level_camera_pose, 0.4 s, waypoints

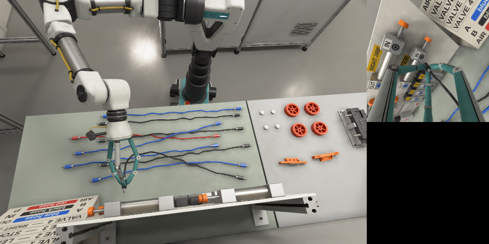R -151 684 61, 9 50 -86, -5 86 50, 8, tips 0 -12 196, 9 6 199, -7 5 199. Base. Camera 904, 6 93 37, 100 -6 0
R462671265509550414495586550008t500500500i500500500m500500500 B500500500

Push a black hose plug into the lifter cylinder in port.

R462671265510550414495587550061t500527490i449476466m552477465 B500499500
